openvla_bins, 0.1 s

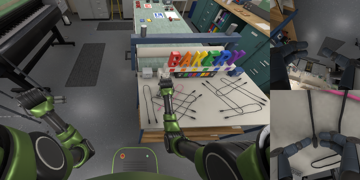R 217 28 897, -8 53 84, -46 73 -51, 17, tips 0 -17 128, 12 16 130, -12 18 131. L -482 73 664, 11 10 99, -98 20 9, 31, tips 0 25 130, 12 -24 131, -12 -24 131. Base. Head 0 55. Camera 751, 0 -57 -82

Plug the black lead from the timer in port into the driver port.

128 128 128 128 128 128 39 128 133 128 128 124 128 128 125 128 128 128 128 128 128 128 64 128 128 128 128 128 128 128 128 128 128 128 128 128 128
